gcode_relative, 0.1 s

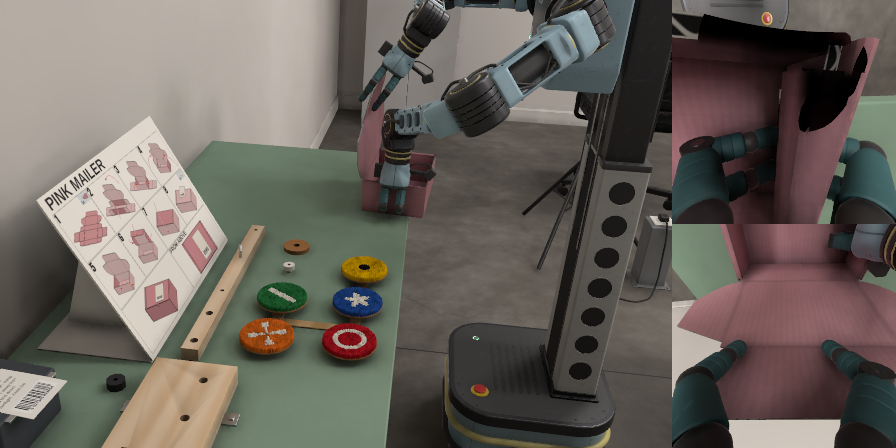R 477 13 998, 53 -5 -84, 9 100 0, 77, tips 19 -47 131, 19 47 131, -19 47 132, -19 -48 131. L 409 162 757, 4 6 -100, 2 100 6, 3, tips 19 9 108, 19 -9 108, -19 -12 108, -19 7 108. Base. Camera 358 1616 1432, 11 -89 -44, -99 -14 3

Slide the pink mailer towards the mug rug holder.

T1 G91 G1 X4.5 Y-0.8 Z-1.9 A-0.5 B-6.2 C0.0 S77.6
T2 G91 G1 X0.0 Y0.0 Z0.0 A0.0 B0.0 C0.0 S0.0
